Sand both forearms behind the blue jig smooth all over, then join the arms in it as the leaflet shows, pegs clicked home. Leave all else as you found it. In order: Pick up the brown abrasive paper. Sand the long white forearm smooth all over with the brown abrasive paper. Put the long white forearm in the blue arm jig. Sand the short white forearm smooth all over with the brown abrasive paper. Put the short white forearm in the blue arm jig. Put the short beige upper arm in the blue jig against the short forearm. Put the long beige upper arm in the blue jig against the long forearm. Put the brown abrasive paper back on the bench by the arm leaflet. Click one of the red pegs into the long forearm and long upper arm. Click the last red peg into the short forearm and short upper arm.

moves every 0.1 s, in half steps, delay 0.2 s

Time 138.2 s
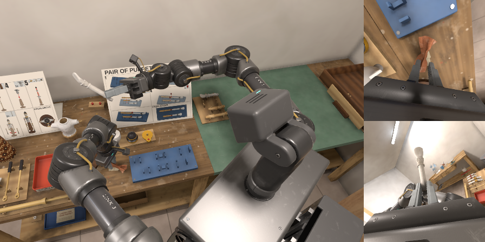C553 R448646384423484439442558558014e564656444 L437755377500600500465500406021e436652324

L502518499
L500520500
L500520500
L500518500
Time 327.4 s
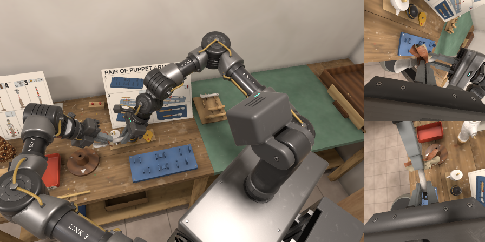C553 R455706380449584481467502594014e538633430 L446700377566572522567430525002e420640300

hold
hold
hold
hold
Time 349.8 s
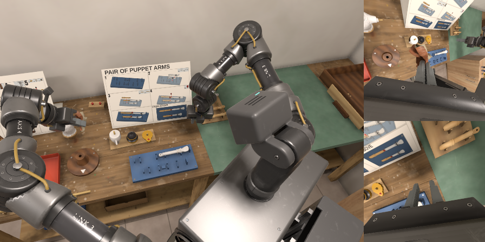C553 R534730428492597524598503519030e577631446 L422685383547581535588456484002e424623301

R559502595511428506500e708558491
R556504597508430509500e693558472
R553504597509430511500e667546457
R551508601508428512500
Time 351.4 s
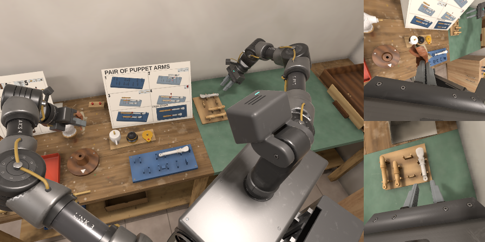C553 R571741492451586487474500597030e623651444 L422685383547581534588456484002e424623301

hold
R487522498
R476546494
R469558492
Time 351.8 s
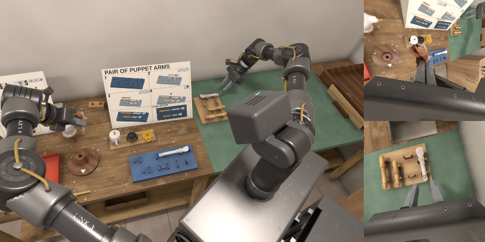C553 R570742492452587487474500597030e622651444 L422685383547581535588456484002e424623301

R471554491
R476540494
R486526496
R493510498
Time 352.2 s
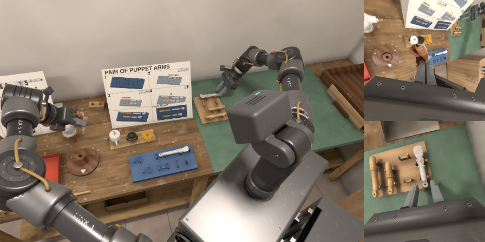C553 R565752491452587487474500596030e617657445 L422685383547581534588456484002e424623301

hold
hold
hold
hold
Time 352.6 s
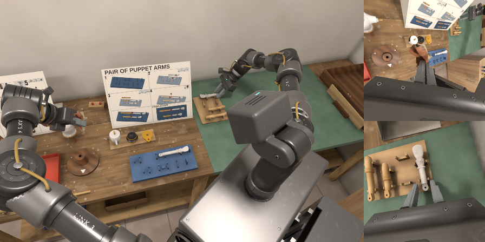C553 R564754490452587487474500597030e617658446 L422685383547581535588456484002e424623301

R500500500500500500470
hold
hold
hold
hold
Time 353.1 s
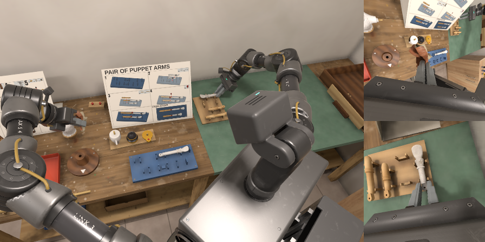C553 R564754490452587487474500597014e616658446 L422685383547581534588456484002e424623301

hold
R506496500
R513494502
R520496504
R520498504
R514502504
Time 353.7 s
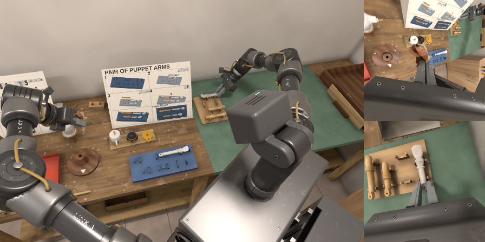C553 R566753491452587487474500597014e617658445 L422685383547581535588456484002e424623301

R504504502
hold
hold
hold
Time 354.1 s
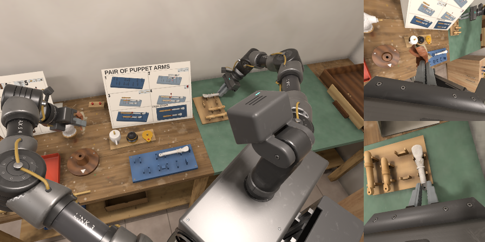C553 R568754491452587487474500597014e618658445 L422685383547581534588456484002e424623301

R502498499500500500510
R502500499500500500509
R500500500
hold
hold
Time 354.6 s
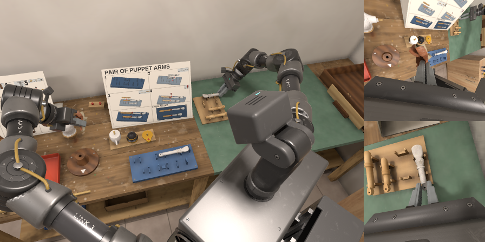C553 R568754491452587487474500597023e618658445 L422685383547581535588456484002e424623301

hold
R496502498
R493506498500500497500
R489510496502500496500
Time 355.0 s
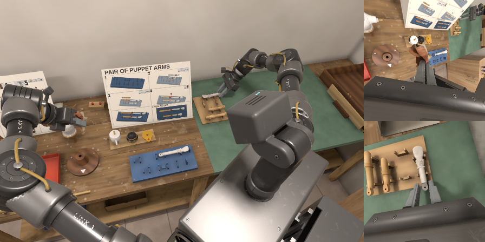C553 R567754491452587487474500597023e617658445 L422685383547581535588456484002e424623301

R490508498503500495500
R495506497
hold
hold
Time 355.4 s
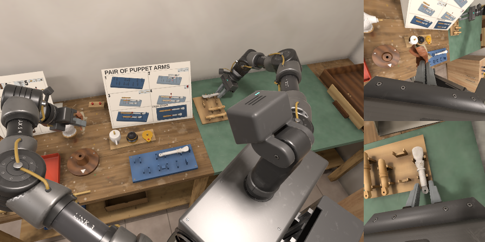C553 R566755491454588488474500596023e616658446 L422685383547581534588456484002e424623301

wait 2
R500498500500500500477
hold
R500500500
hold
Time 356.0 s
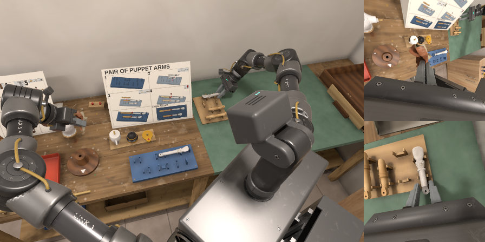C553 R566755491454588488474500597016e616658446 L422685383547581535588456484002e424623301

hold
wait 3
R500500500499500498510
R500500500499500498507
hold
